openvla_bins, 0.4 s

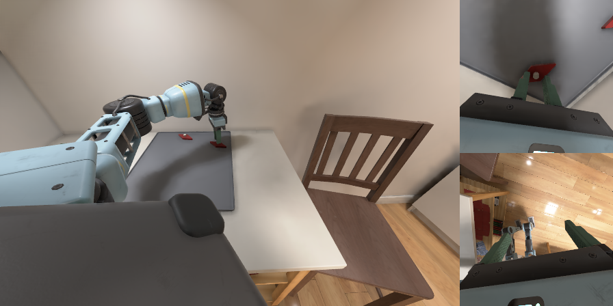R 349 236 -61, 0 80 60, 54 51 -67, 110. L -58 -67 725, 1 80 61, -34 -57 75, 27. Base. Head 57 37. Camera 426, 0 -80 -60

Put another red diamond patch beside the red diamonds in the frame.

128 128 128 128 128 128 255 128 134 132 128 128 128 63 128 128 128 128 128
